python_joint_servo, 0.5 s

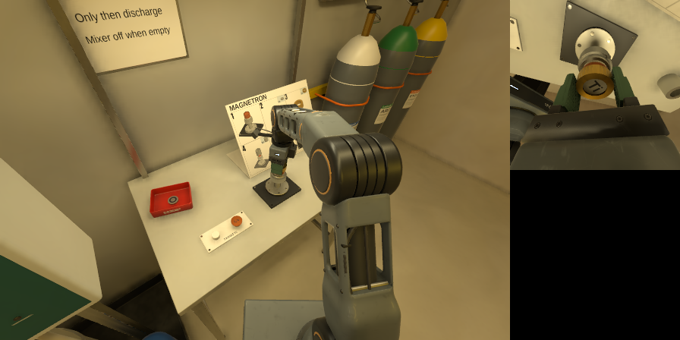R joints -10 30 84 0 66 121, 560 87 133, 0 0 -100, 93 -37 0, 50. Torso joints 486. Base. Head 1 44. Camera 22 167 637, 71 1 -70, 1 -100 0
arm.servo_j([-0.171, 0.515, 1.473, 0.004, 1.155, 2.120])
arm.gripper.move(0.050)
torso.move(0.486)
base.move(0.000, 0.000, 0.000)
head.move(0.010, 0.777)

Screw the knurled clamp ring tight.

arm.servo_j([-0.172, 0.517, 1.470, 0.005, 1.158, 2.258])
arm.gripper.move(0.041)
